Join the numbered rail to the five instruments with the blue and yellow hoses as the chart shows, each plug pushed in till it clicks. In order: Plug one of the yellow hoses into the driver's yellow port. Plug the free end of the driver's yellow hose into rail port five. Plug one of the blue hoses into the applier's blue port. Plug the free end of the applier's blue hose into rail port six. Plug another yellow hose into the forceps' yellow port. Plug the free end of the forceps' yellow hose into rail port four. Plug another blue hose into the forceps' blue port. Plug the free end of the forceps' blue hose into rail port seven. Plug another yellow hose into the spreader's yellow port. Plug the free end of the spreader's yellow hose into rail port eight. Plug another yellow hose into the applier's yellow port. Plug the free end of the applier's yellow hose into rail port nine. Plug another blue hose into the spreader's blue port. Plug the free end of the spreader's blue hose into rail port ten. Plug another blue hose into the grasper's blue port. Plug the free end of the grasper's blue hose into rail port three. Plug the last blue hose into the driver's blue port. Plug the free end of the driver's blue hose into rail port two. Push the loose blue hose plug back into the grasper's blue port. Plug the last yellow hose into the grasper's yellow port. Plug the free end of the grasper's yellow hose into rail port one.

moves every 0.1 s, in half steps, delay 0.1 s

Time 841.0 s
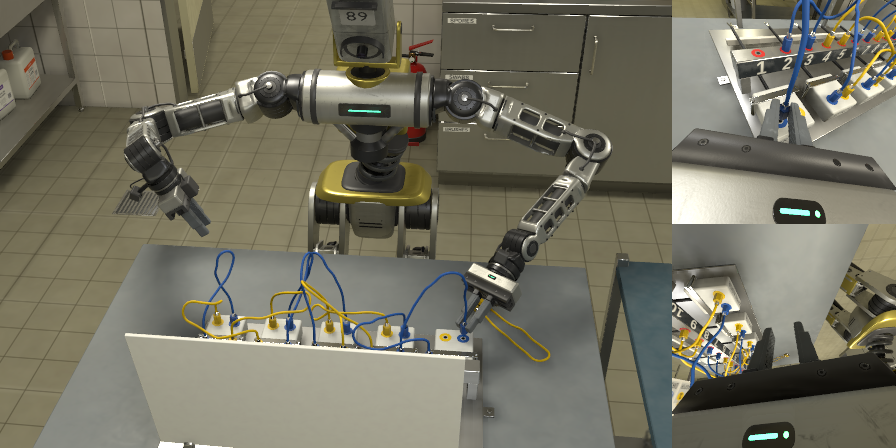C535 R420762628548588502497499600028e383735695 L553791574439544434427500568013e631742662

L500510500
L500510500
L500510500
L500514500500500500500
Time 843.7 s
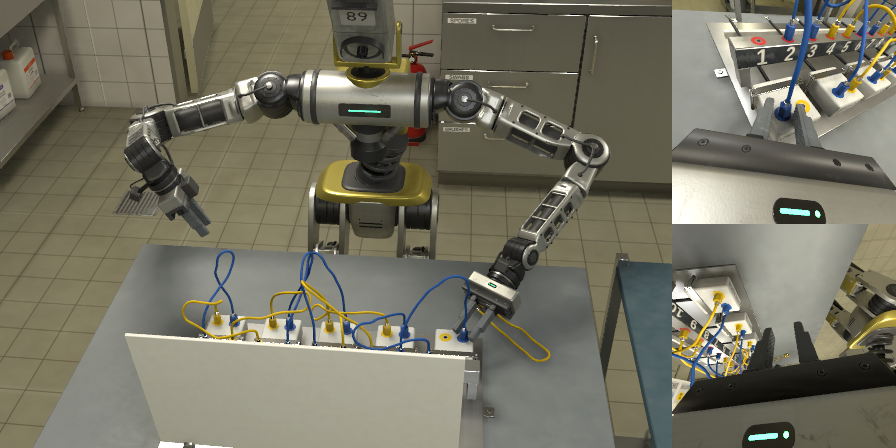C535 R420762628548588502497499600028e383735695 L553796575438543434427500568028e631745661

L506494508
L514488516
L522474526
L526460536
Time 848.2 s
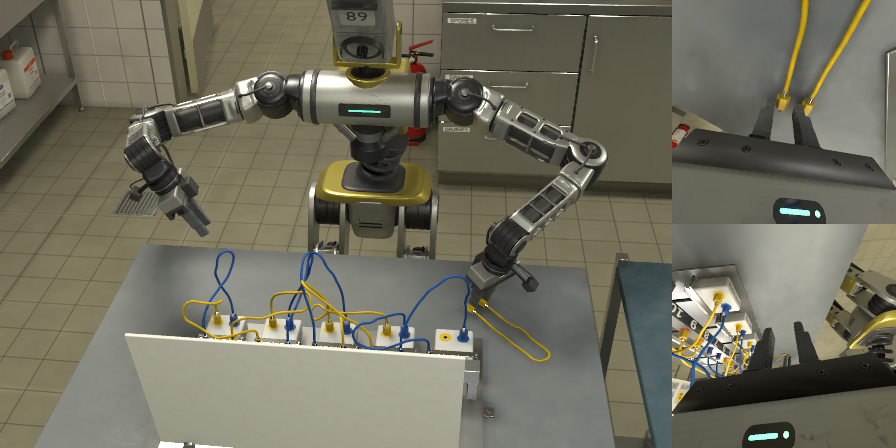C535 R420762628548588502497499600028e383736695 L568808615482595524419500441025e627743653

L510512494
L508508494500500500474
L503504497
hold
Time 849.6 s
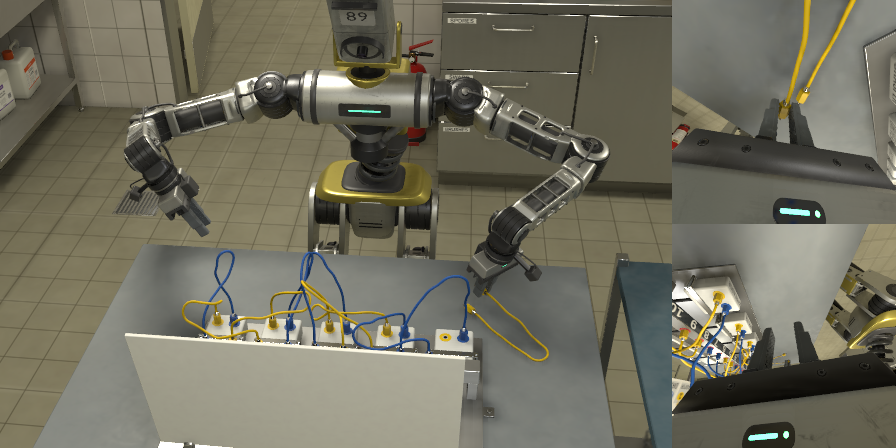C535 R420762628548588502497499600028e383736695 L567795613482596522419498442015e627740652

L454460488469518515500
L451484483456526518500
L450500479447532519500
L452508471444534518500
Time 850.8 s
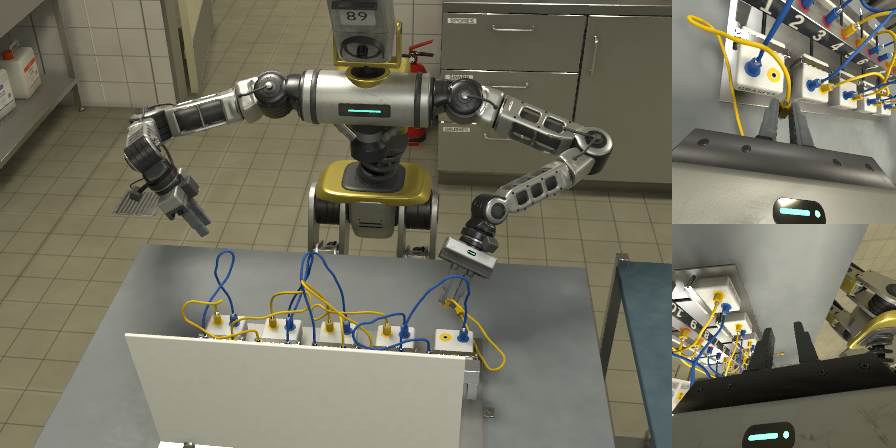C535 R420762628548588502497499600028e383735695 L546789588454563437411469534015e631742661

L492498473470508494500e491538510
L493498480477506494500e485564525
L497498481479504494500e478580538
L501498480478502496500e473578541
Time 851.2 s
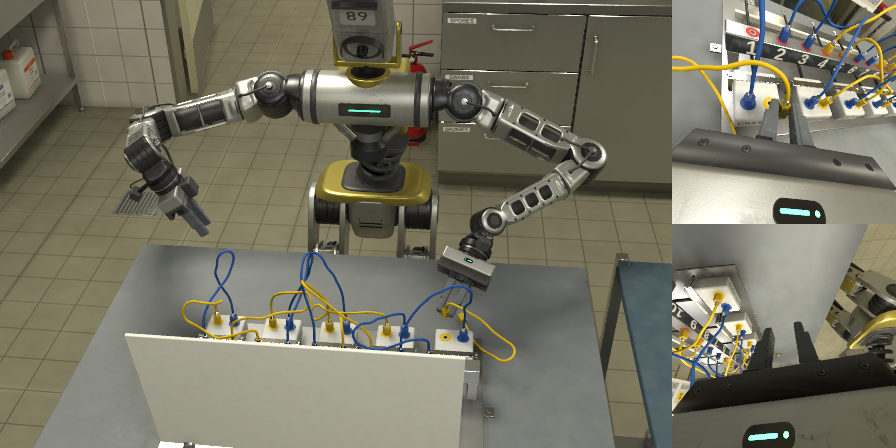C535 R420762628548588502497499600028e383735695 L544788582452549427413483545015e628755666

L502500478476502496500e467576541
L498504475473502493500e454582542
L499508473473502493500e447578538
L501512482483502495500e460552527
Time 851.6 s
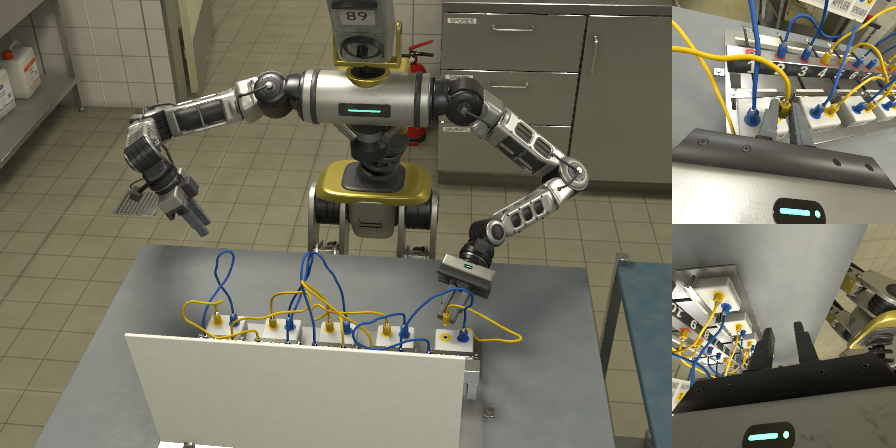C535 R420762628548588502497499600028e383735695 L544789577453536420413495549015e619772674

L500514492492500498500
L499512498
L498508499e493508504
Le496504501
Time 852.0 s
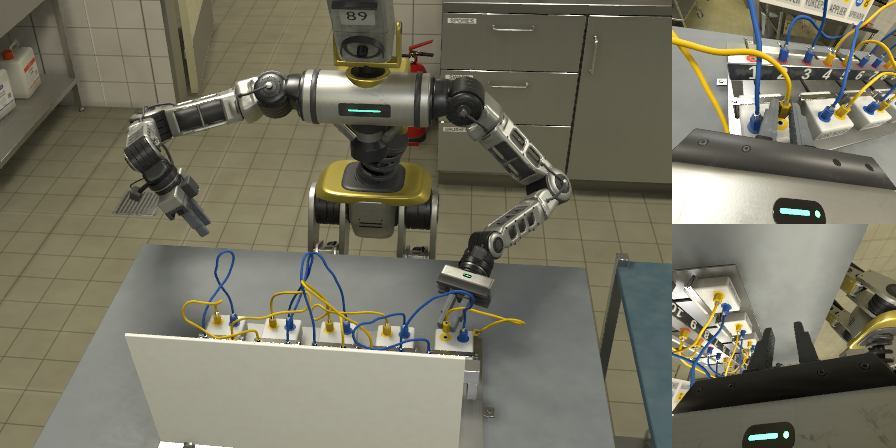C535 R420762628548588502497499600028e383735695 L544791575453532418413499550015e615776677

L500500500
hold
hold
hold
hold
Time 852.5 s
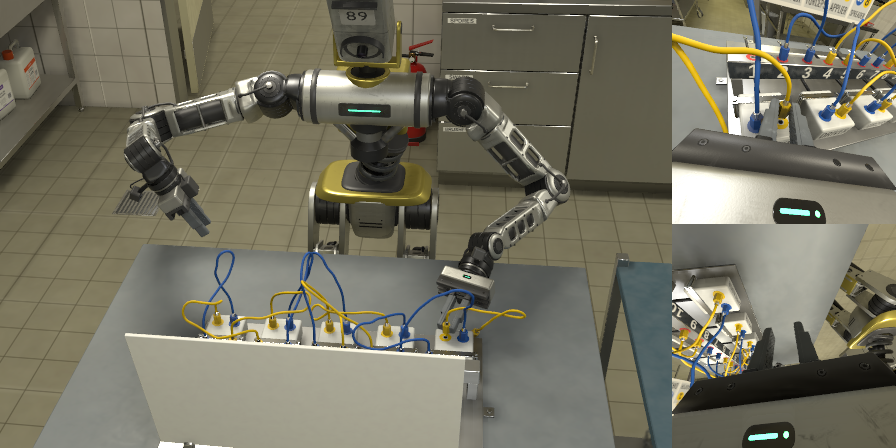C535 R420762628548588502497499600028e383735695 L544792575453532418413499550015e615776677

L498502499498502499500
L498504501496502499500e489512510
L499508502
L500510500
L500512500e487512509
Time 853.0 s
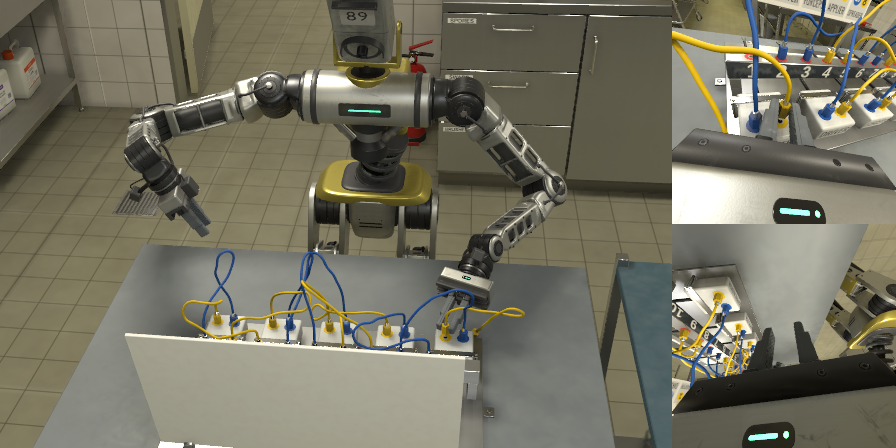C535 R420762628548588502497499600028e383735695 L544793575452531418414500550015e614777678

L500512500
L500514500
L500516500
L500518500e487512509
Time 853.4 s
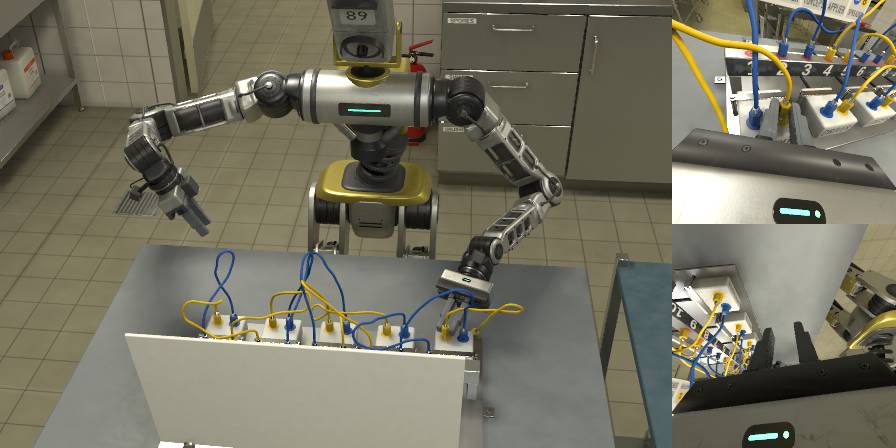C535 R420762628548588502497499600028e383735695 L544794576452530418414501550015e612779680

L500520500e485514511
L500522500
L500526500
L500530500e490510508
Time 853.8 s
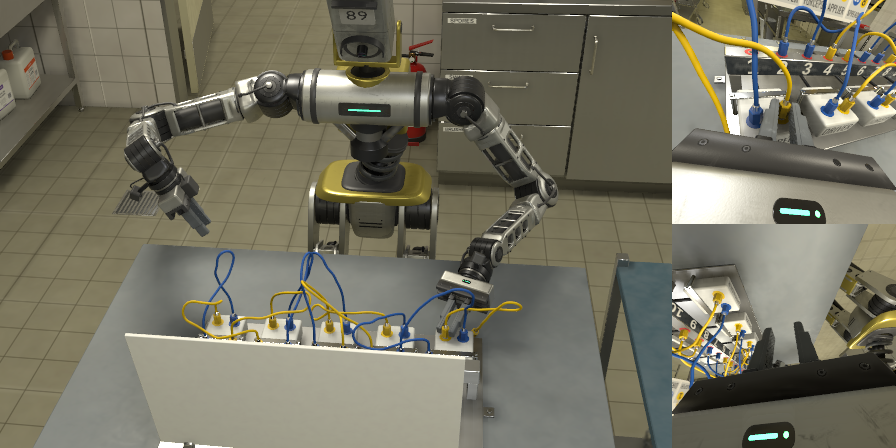C535 R420762629548588502497499600028e383735695 L544795576452529417414501550015e610781681

L502534501
L502538501
L501534502e488510507
L501538502
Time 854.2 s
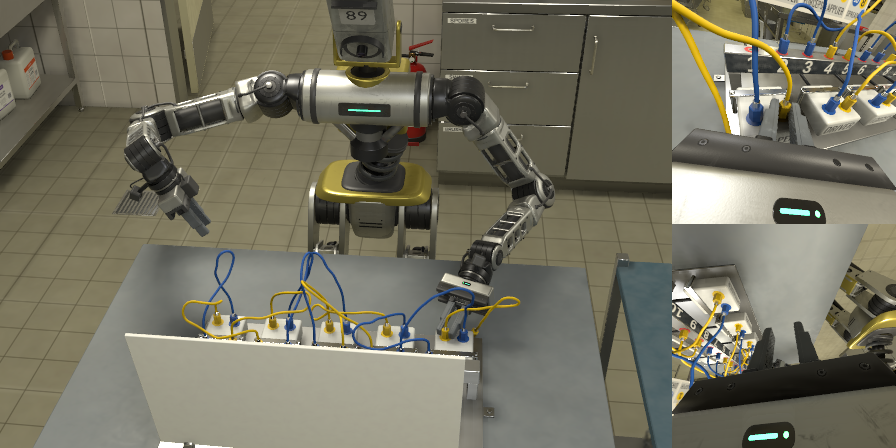C535 R420762629548588502497500600028e383735695 L544796576452527417414501551015e608783683

L501542502
L501502498500500500500
hold
R501500498 L501502498502500499500
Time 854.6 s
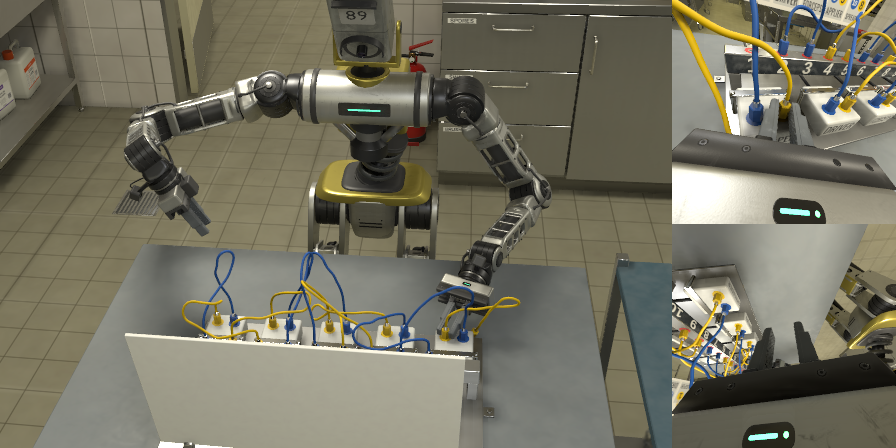C535 R420763628548588502497499600028e383736695 L544796576451526417414501550015e607783684

hold
hold
hold
L501506498
L501510498
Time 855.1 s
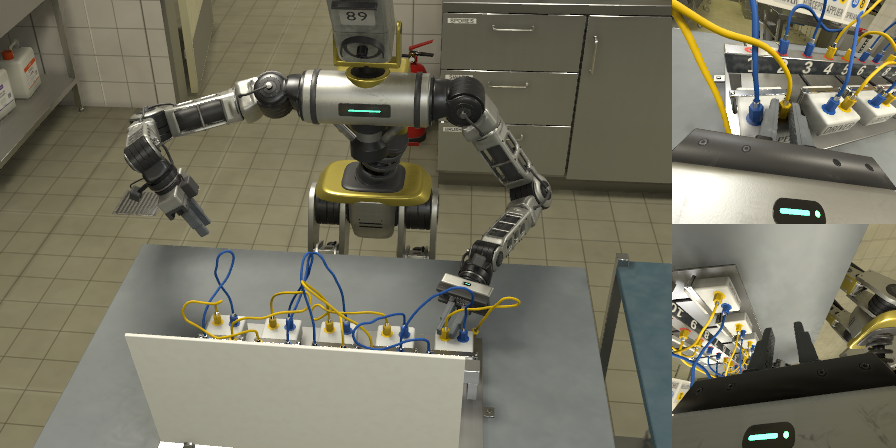C535 R420762628548588502497499600028e383735695 L544796576451527417414501551015e607783684

hold
hold
L501502498500500500500
hold
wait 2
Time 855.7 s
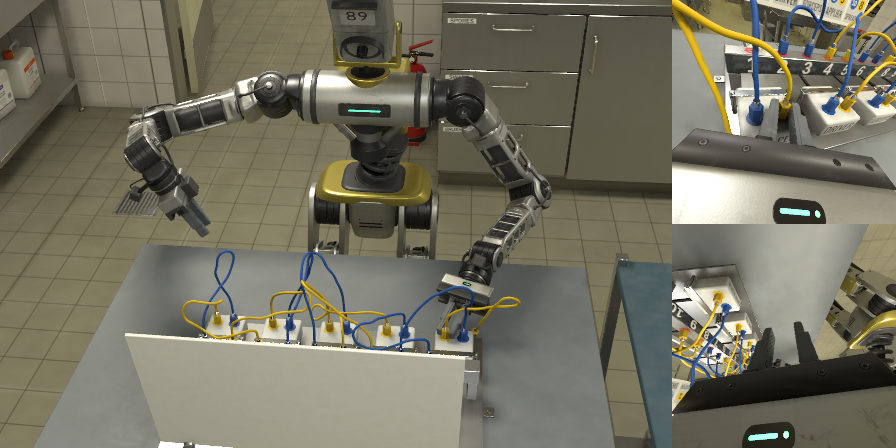C535 R420762628548588502497499600028e383735695 L544796576451526417414501551015e607783684

L500500500
hold
hold
hold
L500500500500500500513
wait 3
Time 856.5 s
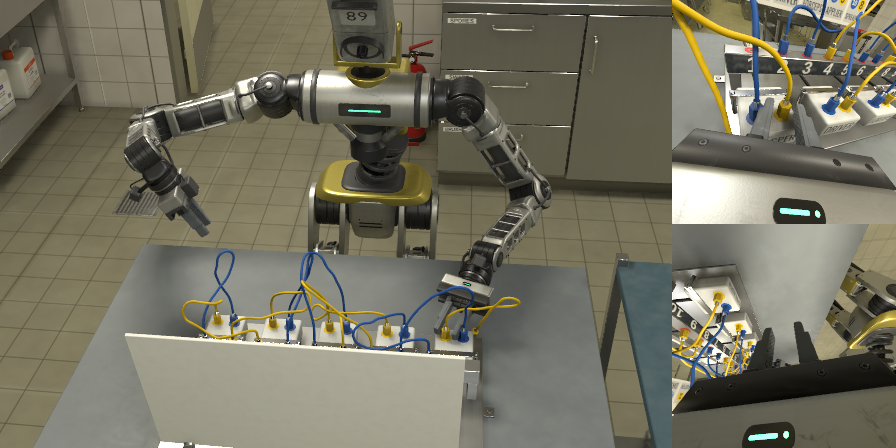C535 R420762628548588502497499600028e383735695 L544796576451526417414501551028e607783684

L501500502
L506502510
L511498519502500499500e504498524
L518482534e504498540
L522468543502500499500e508494548
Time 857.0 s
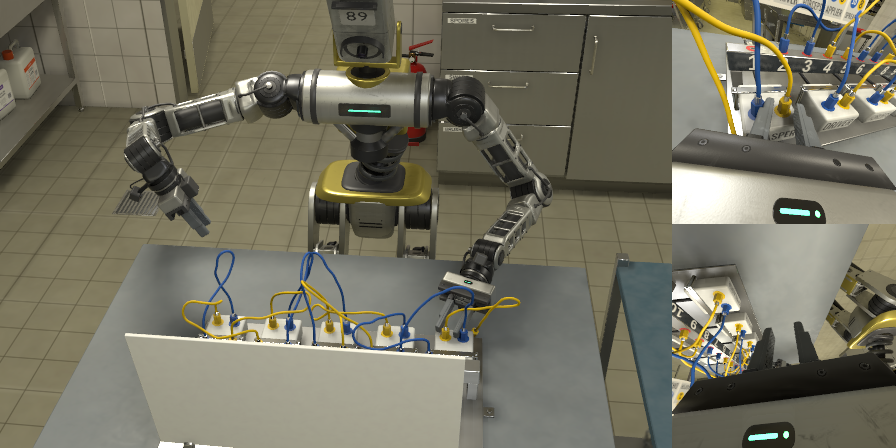C535 R420762628548588502497499600028e383735695 L546795579451527417414501551028e608783689

L520460542508502494500e518486534
L517462537516504486500e531476506
L514478526527508476500
L511494519537510468500
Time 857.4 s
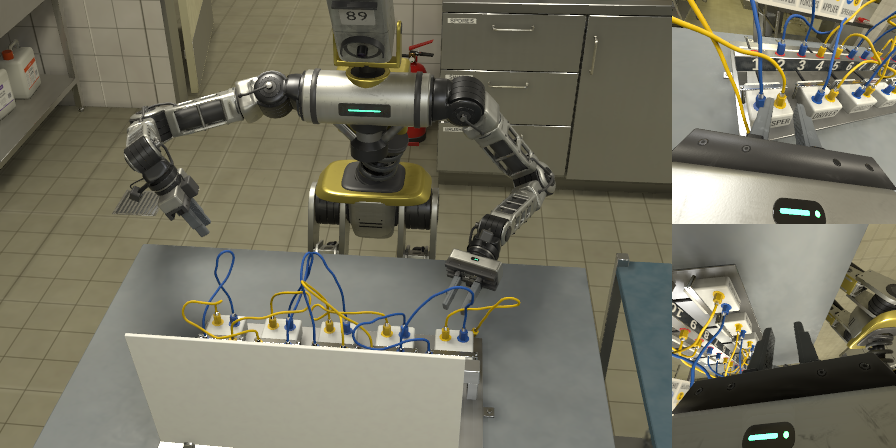C535 R420763628548588502497499600028e383735695 L551787588452538421415503553028e615777691

L511506515545512462500
L514514516550514459500e535442395
L518516517552516460500
L520514520551516462500
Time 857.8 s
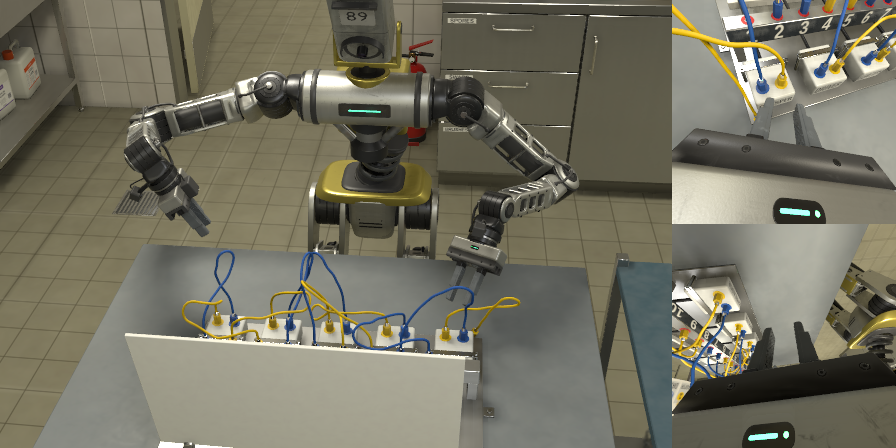C535 R420762628548588502497499600028e383735695 L553789592462575445422507562028e622767670

L519512521548516465500
L520508520543516470500
L518506517530512479500
L517504515518508486500
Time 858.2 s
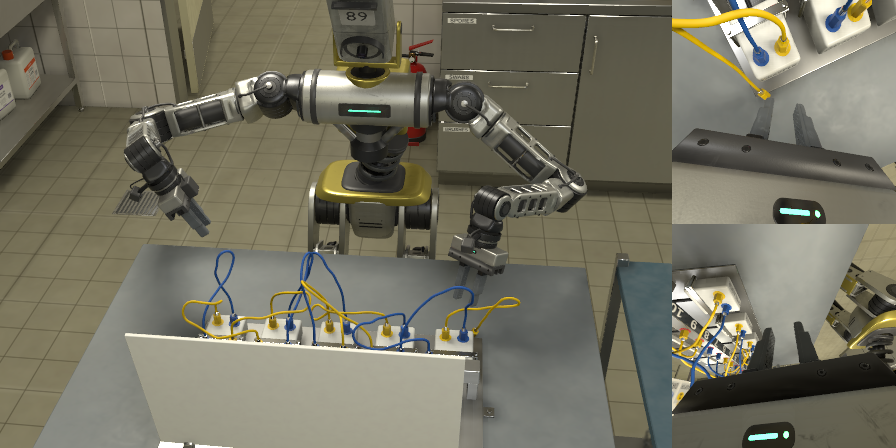C535 R420762628548588502497499600028e383735695 L558791596479595478431501573028e618763655

L512504509510504494500
L507504504
hold
hold
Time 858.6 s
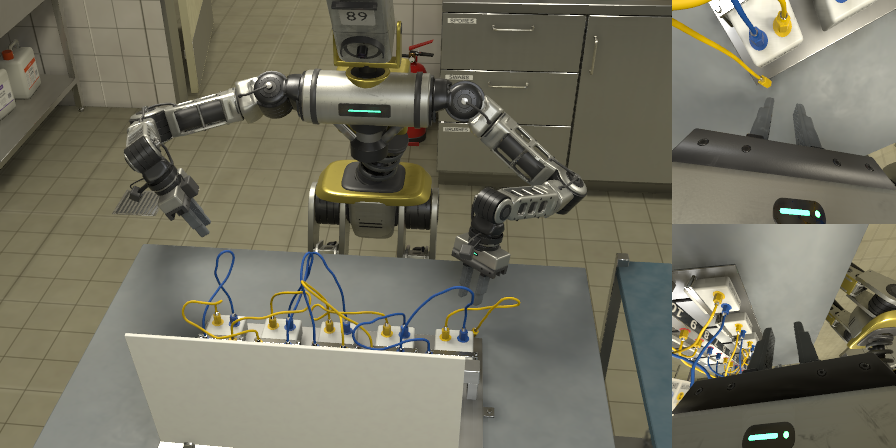C535 R420762628548588502497499600028e383735695 L560792598482597485433500574028e618762655

L500498500500498500500
L501490496498490501500
L504478493495478505500
L506468485491462512500
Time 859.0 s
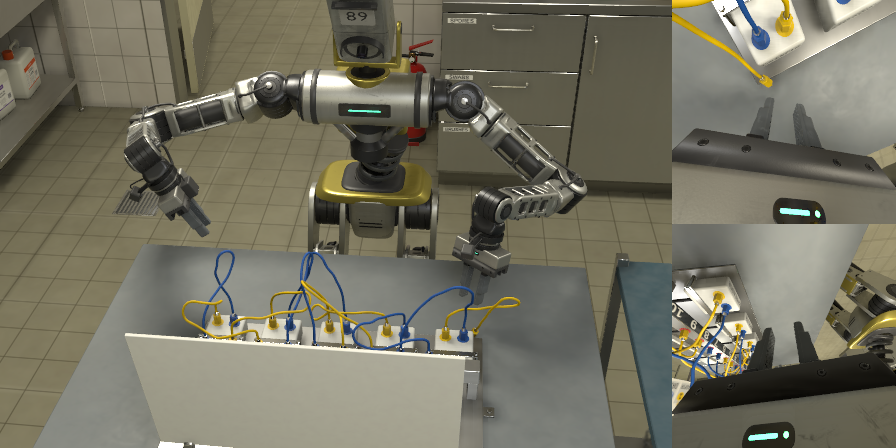C535 R420763628548588502497499600028e383735695 L560790597482597482429500571028e618762655

L509468480489448518500
L510494478488442522500e503518530
L507526479488442524500
L507548481490446524500
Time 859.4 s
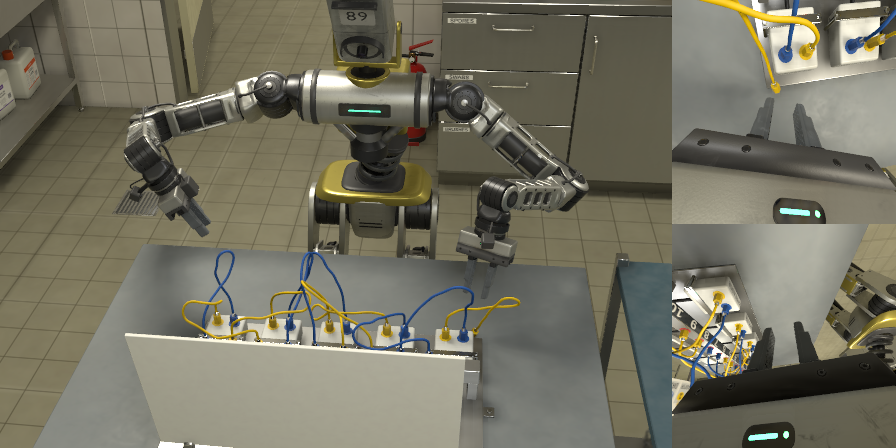C535 R420762628548588502497499600028e383735695 L562787593479592467408493538028e619765661

L507558481490452522500
L503558482492466516500
L498550485496482509500
L496540484
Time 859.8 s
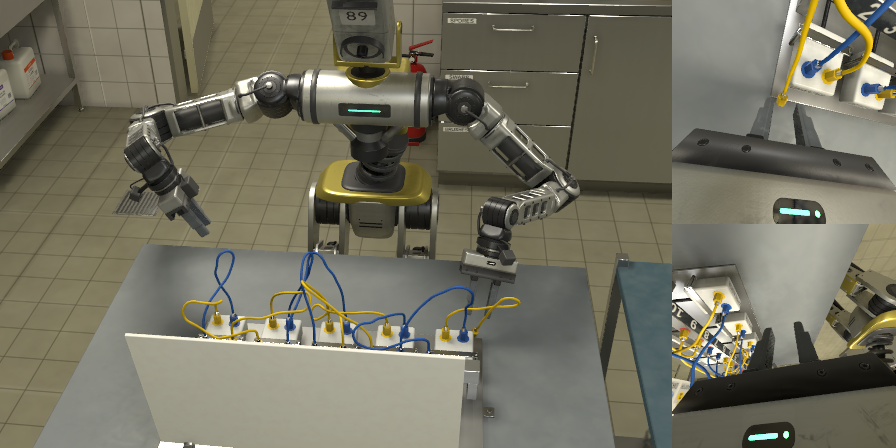C535 R420762628548588502497499600028e383735695 L563799589478586454402480509028e617772669

L493532486
L495522488
L496514493498500499472
hold
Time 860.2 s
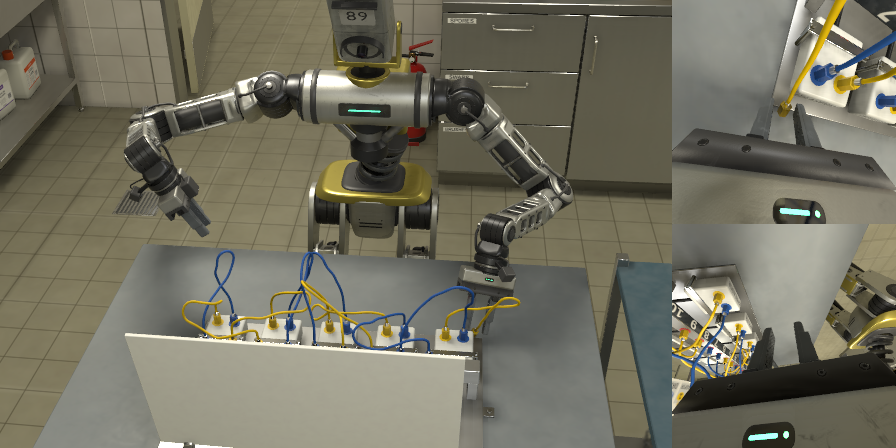C535 R420762628548588502497499600028e383735695 L562805586478586454402479508026e614774669

L500502500
hold
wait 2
L500496500
L500486500
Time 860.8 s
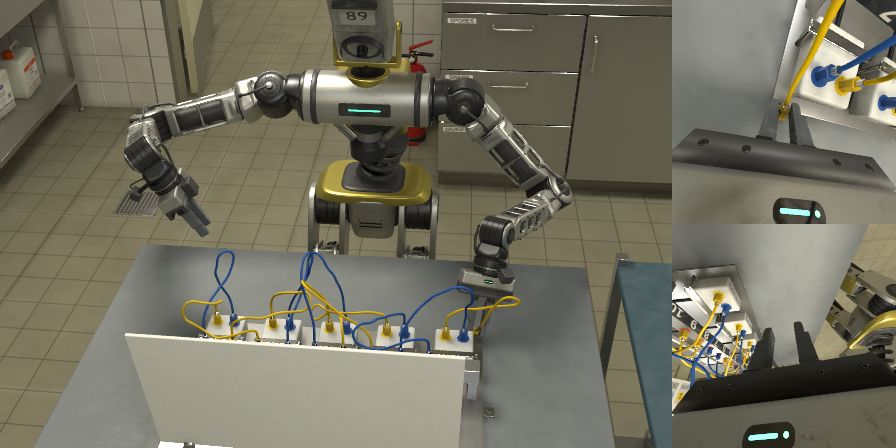C535 R420762628548588502497499600028e383735695 L562806586478586453402479508015e614774669

L500466500499508502500
L499448502497518503500
L500432500495530505500
L502422494492542506500e524466486
